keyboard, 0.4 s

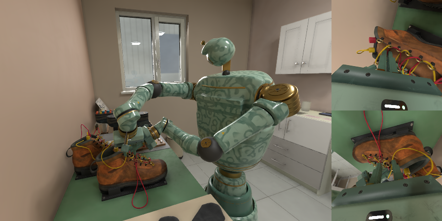R -165 314 591, -13 90 41, -95 1 -31, 28. L -182 339 663, -81 42 -42, 40 91 13, 4. Base. Camera 1280, -1 22 97, 100 3 0

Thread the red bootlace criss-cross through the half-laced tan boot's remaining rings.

R> a1 L> a2 r1 s1 x4
